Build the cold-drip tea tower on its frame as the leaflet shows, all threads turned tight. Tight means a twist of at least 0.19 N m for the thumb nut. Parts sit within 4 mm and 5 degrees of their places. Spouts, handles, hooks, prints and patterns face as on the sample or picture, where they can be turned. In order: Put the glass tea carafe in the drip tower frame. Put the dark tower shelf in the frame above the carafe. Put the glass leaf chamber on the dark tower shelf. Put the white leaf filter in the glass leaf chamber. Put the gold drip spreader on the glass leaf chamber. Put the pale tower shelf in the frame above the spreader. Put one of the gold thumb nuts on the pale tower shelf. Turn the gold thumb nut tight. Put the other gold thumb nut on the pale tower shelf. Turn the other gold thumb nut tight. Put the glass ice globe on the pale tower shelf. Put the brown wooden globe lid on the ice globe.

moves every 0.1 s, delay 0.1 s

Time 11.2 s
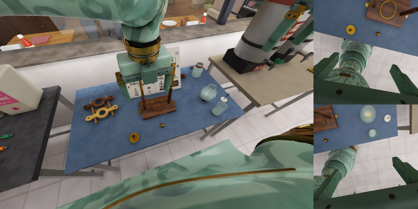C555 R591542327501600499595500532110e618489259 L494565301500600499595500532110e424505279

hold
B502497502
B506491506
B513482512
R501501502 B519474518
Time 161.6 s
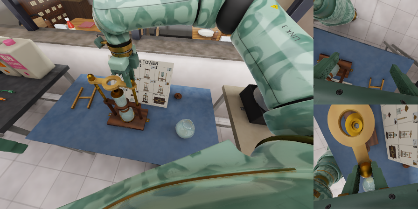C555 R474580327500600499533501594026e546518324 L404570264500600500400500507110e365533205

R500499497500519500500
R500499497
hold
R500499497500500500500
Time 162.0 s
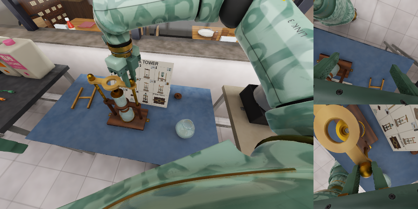C555 R474580327501600499553500585026e546516324 L404570264500600500400500507110e365533204

hold
R500499497500501500500
R500499497500508500500
R500499497500515500500
R499499497500519501500
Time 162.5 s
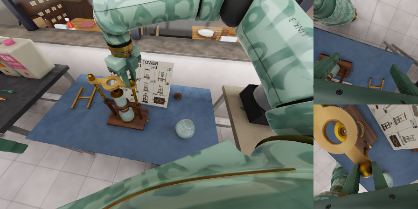C555 R474580327501600500560500580025e545515323 L404570264500600500400500507110e365533204

R499499497500519501500
R499499498500513500500
hold
hold
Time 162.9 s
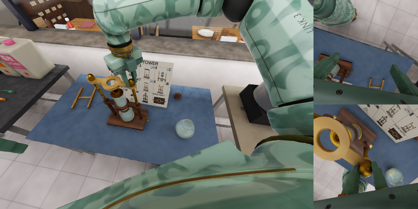C555 R474580327501600500575500566025e545513323 L404570264500600500400500507110e365533205

hold
R499499497500507501500
R499499497500513501500
R499499497500510500500
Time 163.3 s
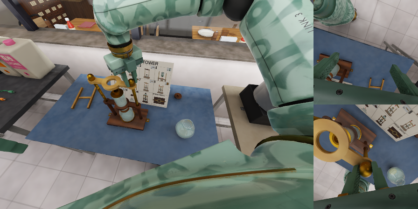C555 R474580326500600500581500559026e545512322 L404570264500600500400500507110e365533204

hold
R498499498
hold
R498499498500501501500
R498499498500507501500
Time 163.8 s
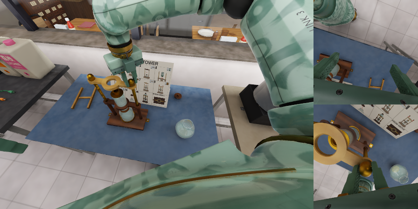C555 R474580327501600500583499556025e545511322 L404570264500600500400500507110e365533205

R498499498499512500500
R498499497499509500500
R499499497
hold
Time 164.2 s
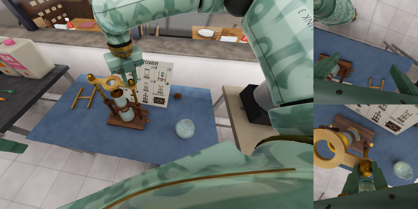C555 R474580327501600500589500546025e545510321 L404570264500600500400500507110e365533204

hold
R499499497500507500500
R498499497500513500500
R498499497500510501500
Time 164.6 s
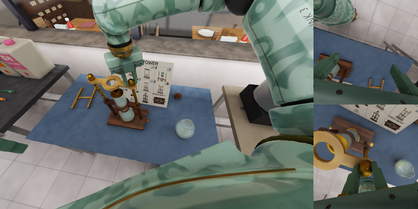C555 R474580327501600500593499537025e544509321 L404570264500600500400500507110e365533205

hold
hold
hold
R498499497500506500500
R498499497500512500500
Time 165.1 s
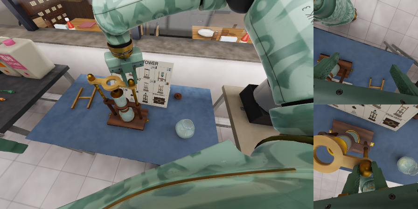C555 R474580327500600500594500533025e544508321 L404570264500600500400500507110e365533204

R498499498499510501500
R498499498
R498499498500501500500
hold
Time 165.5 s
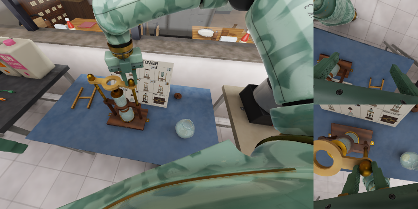C555 R474580326500600500597500523025e544507320 L404570264500600500400500507110e365533205

hold
R498499498500516501500
R498499498500532501500
R498499498500544501500
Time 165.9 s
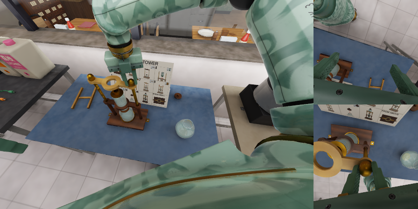C555 R474580326500600500600500508026e544505319 L404570264500600500400500507110e365533205

R498499499500549501500
R498499499500547500500
R498498500500540501500
R499498500501524501500
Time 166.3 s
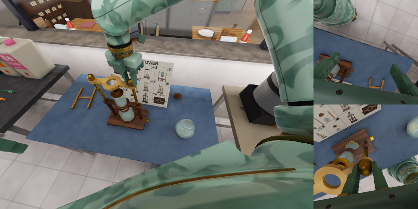C555 R474580326500600500588500452026e541500316 L404570264500600501400500507110e365533205

hold
R499499500500501500500
hold
hold
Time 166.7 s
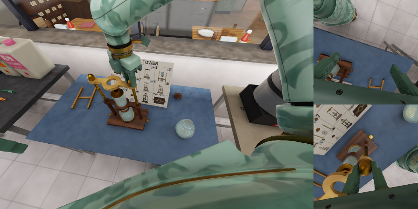C555 R474580326500600500576500435025e540497314 L404570264500600500400500507110e365533205

R499499500500500500517
hold
R499498500
hold
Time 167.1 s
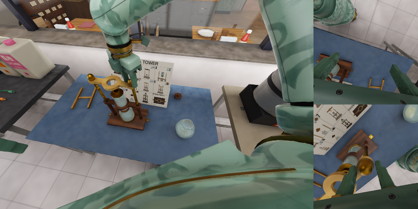C555 R473580326500600500576500435042e540497314 L404570264500600501400500507110e365533205

hold
hold
R501499500
R501495499
R501491499
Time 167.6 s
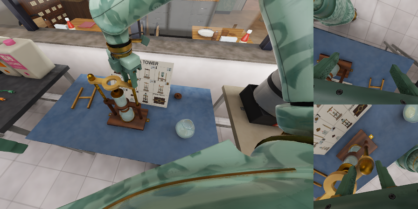C555 R473580326500600500576500435042e540497314 L404570264500600501400500507110e365533205

R500488499
R502485500
R508482500500498500500
R517481501500496500500
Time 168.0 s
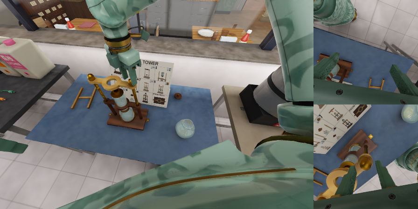C555 R474574326500600500576500435042e543494313 L404571264500600501400500507110e365533205

R531487500500493500500
R543497500500490500500
R548508500500488500500
R548517499500487500500
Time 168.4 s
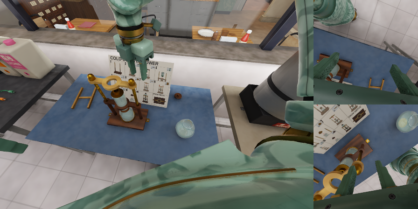C555 R486570327500600501582500442042e554492313 L404571264500600501400500507110e365533205

R546525496499486499500
R543530494499485499500
R540533492500485499500
R537536489500485499500
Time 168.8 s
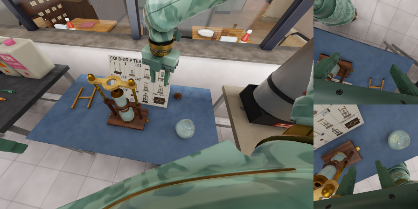C555 R505579325499600500592500460042e573499316 L404570264500600501400500507110e365533205

R534538486500485499500
R531538484500484500540
R530538481500485500540e529538502
R529538480500486500533e529541500
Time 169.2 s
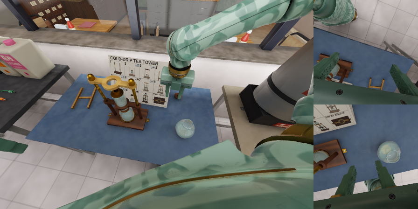C555 R519595320499600500598500482052e586509317 L404570264500600501400500507110e365533205

R529538478500487500500e528542497 Le501500500
R528537477500488499500e527540493
R526534477500490499500e526539490
R523531478500492500500e522533488
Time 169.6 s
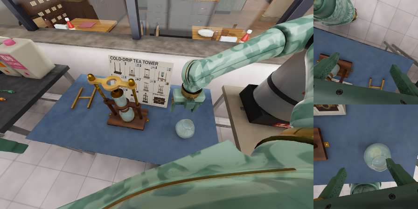C555 R531611310500600500600501502085e598528315 L404571264500600501400500507110e365533204

R518524483e517524489
R512515489e512517491
R506507494e507512494
R502502498e502504498
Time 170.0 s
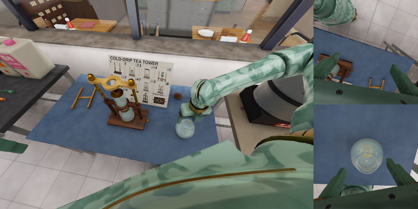C555 R539622302499600500600501509085e607539310 L404570264500600501400500507110e365533205

hold
hold
hold
hold
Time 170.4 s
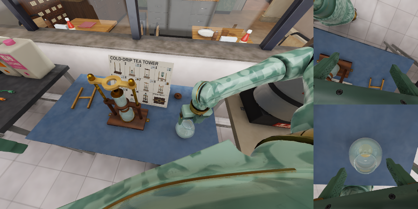C555 R540622302499600500600501509085e607539310 L404570264500600501400500507110e365533205

R500505499
R499510499501499499500
R499514500
R500515500
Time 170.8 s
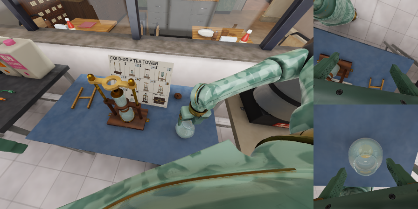C555 R539626302500600500600500509085e605541312 L404570264500600501400500507110e365533205

R501513500
R501510500
R500505500
R500502499
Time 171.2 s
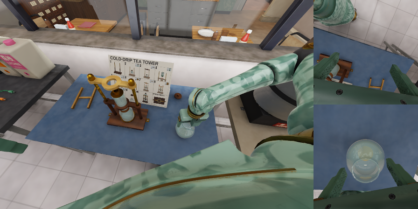C555 R539630302500600500600500509085e604544312 L404570264500600501400500507110e365533205

hold
R500500500500500500460
R500500500500500500460
R500500500500500500460
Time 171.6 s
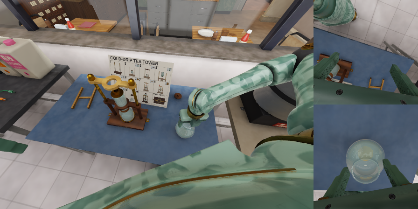C555 R539630302500600500600500509057e604544312 L404570264500600501400500507110e365533205

R500500500500500500490
R500500500500500500490
R500500500500500500490
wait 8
R500494500
R500488500
R500482500
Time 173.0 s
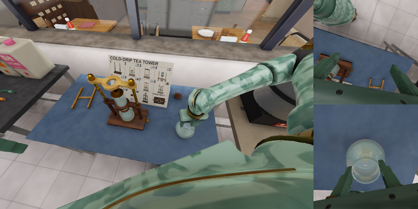C555 R539629302501600500600499509053e604543312 L404570264500600500400500507110e365533205

R499478500
R494473503
R488469505
R479463505
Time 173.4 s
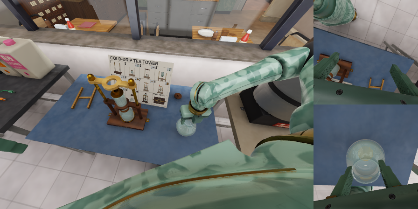C555 R538619303501600500600499509054e604537312 L404570264500600501400500507110e365533205

R472458503
R468457500
R467458499
R466458498
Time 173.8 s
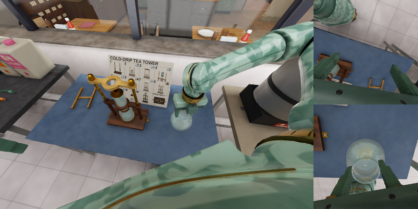C555 R528604305501600500600499509054e596528317 L404570264500600500400500507110e365533205

R466458498
R466459498
R465460499
R464460499
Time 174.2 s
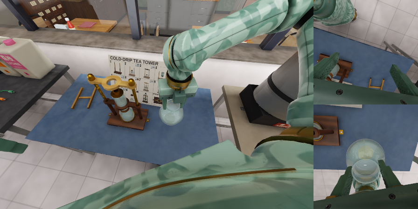C555 R512585304501600500600499509053e578510320 L404570264500600500400500507110e365533205

R464460500
R464460500501500501500
R464461501
R463462502
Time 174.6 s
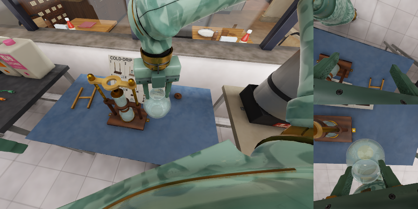C555 R498570304501600500600499509053e568501318 L404570264500600500400500507110e365533205

R462463504
R461464506
R460465509
R460468513
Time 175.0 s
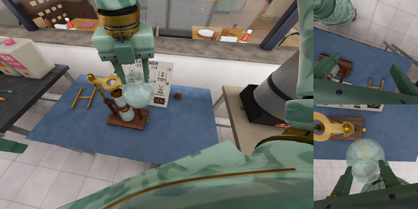C555 R480553307501600500600499509053e550491312 L404570264500600500400500507110e365533205

R459472517
R460479524
R461487531e458516497
R467498536e461527503
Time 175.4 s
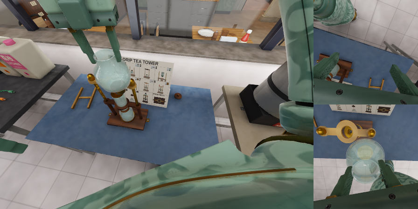C555 R463543315501600500600499509053e532493309 L404570264500600501400500507110e365533205

R474507536e466533506
R483510530e476527504
R491509520e486518502
R497505510e494511502
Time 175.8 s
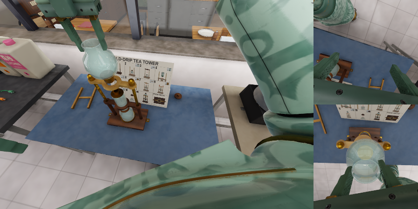C555 R453545327501600500600499509053e522502309 L404571264500600500400500507110e365533204

R500501503501501500500
R501499501
hold
R501500500
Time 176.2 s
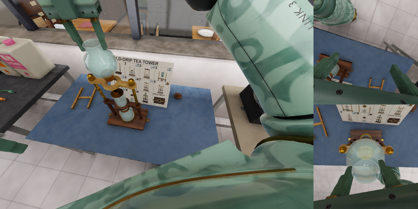C555 R452546330501600501600499508053e520505310 L404570264500600501400500507110e365533205

R502503501
R502507501499500500500
R502510501
R501511500
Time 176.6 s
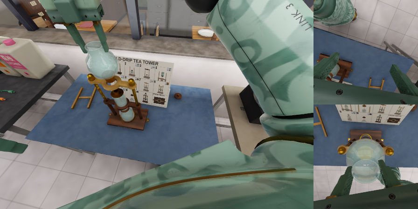C555 R452550331501600500600499508053e521506311 L404570264500600501400500507110e365533205

R501513500
R501515500
R501513501
R501508500
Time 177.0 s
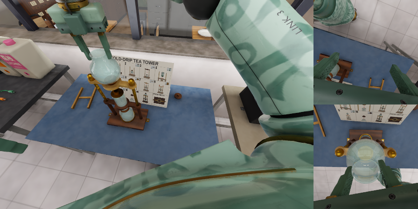C555 R452556331500600500600500508053e522509313 L404570264500600500400500507110e365533205

R500503500
R500501499
hold
hold
R500499500
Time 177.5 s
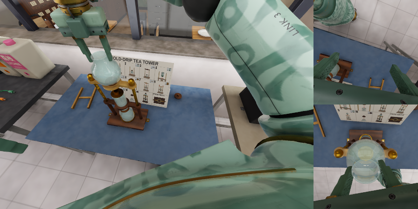C555 R452556331500600500600500508053e522510314 L404570264500600501400500507110e365533205

hold
hold
hold
R501500499500500500522
R501501499
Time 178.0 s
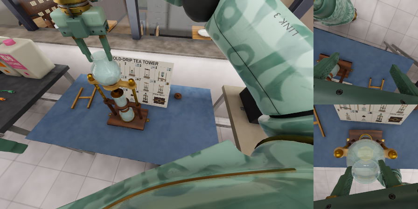C555 R452556331501600500600499508053e522510314 L404570264500600501400500507110e365533205

hold
hold
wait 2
R500498499
R500495499
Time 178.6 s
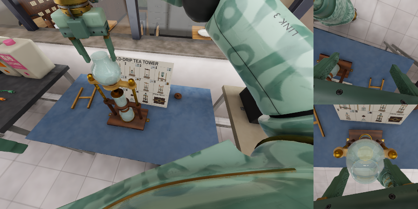C555 R452556331501600500600499508075e522510314 L404570264500600501400500507110e365533205

R500491500
R500488500
R503484499501500500500
R510478499
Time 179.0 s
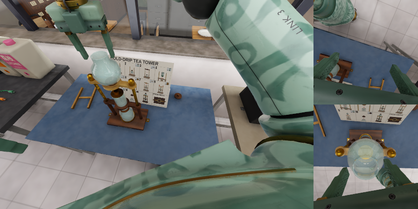C555 R452553331501600500600499508075e521508313 L404570264500600500400500507110e365533205

R521478500501500500500
R534485500502500500500
R544497500502500500500
R549509500502500500500
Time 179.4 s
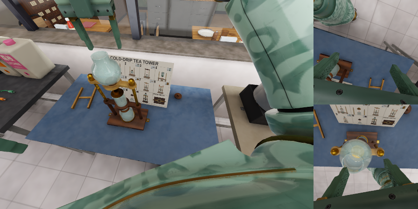C555 R465546331500600503600499508075e536502316 L404570264500600501400500507110e365533205

R550518501502500500500
R549525501502500499500
R547529502503500499500
R545532503503500500500e547522509
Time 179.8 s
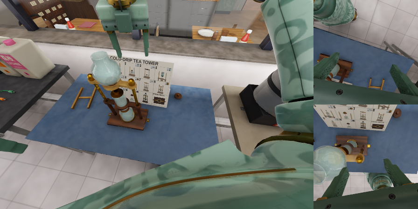C555 R485555331500600508600499508075e558506321 L404570264500600501400500507110e365533205

R543534504503500500500e542525507
R541536505503500500500e541527504
R539537506503500500500e539527501
R537539507503500500500e536530498
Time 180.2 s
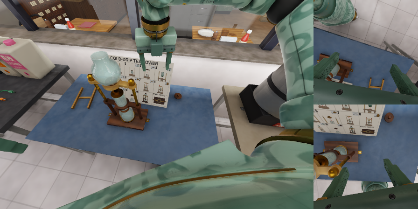C555 R503570333499599512600500509075e576517323 L404570264500600501400500507110e365533205

R535540509503500499500
R533541511503500500500
R532541513503500500500
R530542514503500500500
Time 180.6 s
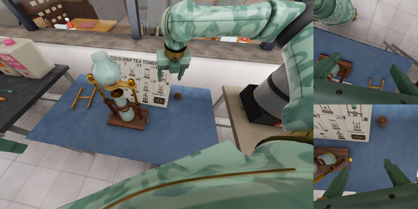C555 R517587338499599517600499509075e590530320 L404570264500600501400500507110e365533205

R528543515503500500477
R526543518503500500500
R524543520504500500500
R522544522
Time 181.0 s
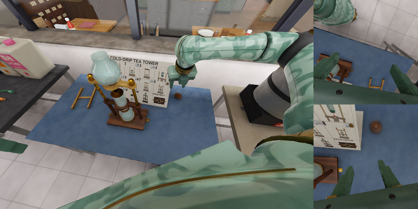C555 R528606345499598521600499509052e599542316 L404570264500600501400500507110e365533205

R520543524503500501500
R518543526503500501500
R516543527503500500500
R513542529502500500500
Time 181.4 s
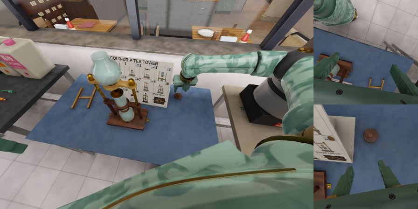C555 R536623354499597524600499509052e601548314 L404570264500600501400500507110e365533205

R511540531502500501500
R509538531
R506533528
R503524521
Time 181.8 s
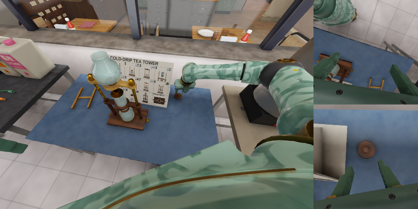C555 R541642368498597525600499509052e595558315 L404570264500600501400500507110e365533205

R501514513
R500505507
hold
hold
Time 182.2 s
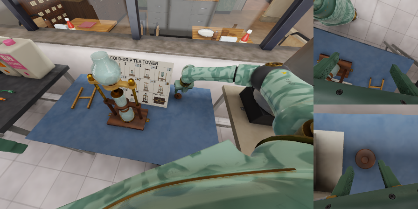C555 R541646371498597526600499509052e593561315 L404570264500600501400500507110e365533205

hold
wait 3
R500498499
hold
R500499500
